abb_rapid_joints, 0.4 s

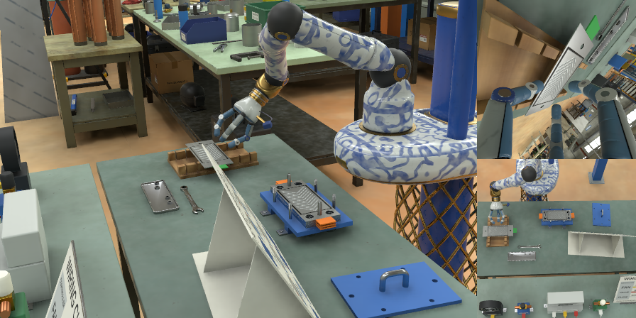R joints -1 60 -61 128 -59 -78 45, 466 -268 80, 72 0 -69, 69 1 72, 46, tips 0 -32 147, 26 15 146, -26 15 147. Torso joints 592. Base. Camera 978 1385 703, -30 -88 -37, -94 34 -5
MoveAbsJ [-1.1,59.5,-60.6,128.3,-58.6,-77.8,44.7], vmax, fine, tool0;
g_MoveTo 45.7;
Set_thumb [0.0,-31.9,146.9];
Set_index [26.2,15.2,146.5];
Set_middle [-26.3,15.0,147.1];
Set_torso [592.5];
Set_base [0.0,0.0,0.0];

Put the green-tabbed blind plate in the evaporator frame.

MoveAbsJ [-14.2,64.0,-70.5,103.2,-97.7,-65.3,93.6], vmax, fine, tool0;
g_MoveTo 100.1;
Set_thumb [0.0,-60.4,146.0];
Set_index [52.6,30.4,146.6];
Set_middle [-52.6,29.8,146.2];
